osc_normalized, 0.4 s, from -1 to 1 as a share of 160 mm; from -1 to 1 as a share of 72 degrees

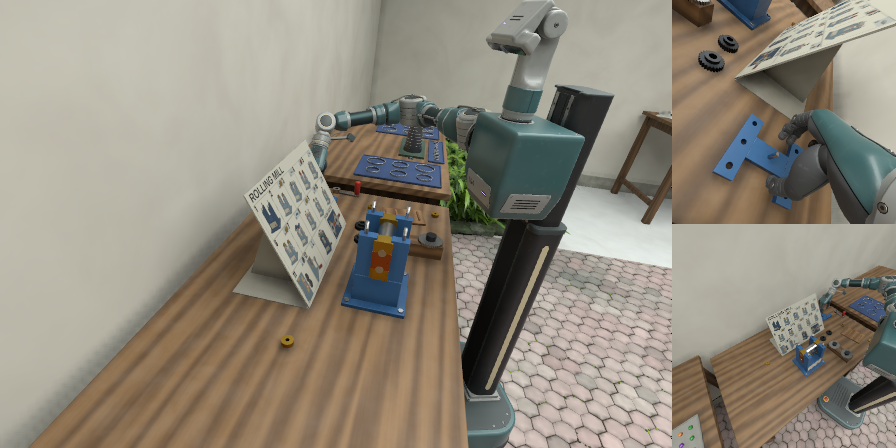R 488 -367 821, 1 0 -100, 34 94 0, 54, tips 15 12 124, 24 81 125, 6 81 125, -10 40 66, -22 39 60. Base. Camera 564 845 1362, -11 -86 -49, -99 8 8

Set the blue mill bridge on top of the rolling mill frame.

[0.015, 0.036, -0.202, -0.004, -0.004, 0.000, -0.12, 0.000, 0.000, 0.000, 0.000, 0.000, 0.000, 0.000, 0.000, 0.000, 0.000, 0.000, 0.000, 0.000, 0.000, 0.000, 0.000, 0.000, 0.000]
